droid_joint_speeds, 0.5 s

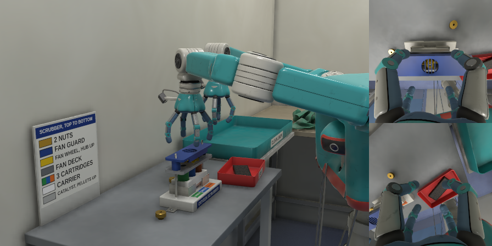R joints 92 63 -64 106 104 -99 -107, 442 -222 987, 0 0 -100, -99 13 0, 62, tips 0 -37 123, 38 0 123, 0 37 123, -38 0 123. L joints 108 23 -78 63 -75 93 -6, 518 5 976, 1 0 -100, 37 -93 0, 103, tips 0 58 123, 58 0 123, 0 -58 123, -58 0 123. Torso joints 345. Base. Camera 446 1161 1251, 7 -98 -20, -100 -7 -1

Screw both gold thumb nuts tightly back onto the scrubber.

[0.05, -0.13, -0.04, -0.16, -0.05, 0.00, 0.23, 0.51, 0.000, 0.000, 0.000, 0.000, 0.000, 0.000, 0.000, 0.000, 0.000, 0.000, 0.000, 0.000, -0.03, 0.09, 0.00, 0.02, -0.01, 0.01, -0.06, 0.33, 0.000, -0.021, 0.000, -0.025, 0.000, 0.000, 0.000, 0.023, 0.000, 0.022, 0.000, 0.001, 0.000, 0.000, 0.000, 0.000]
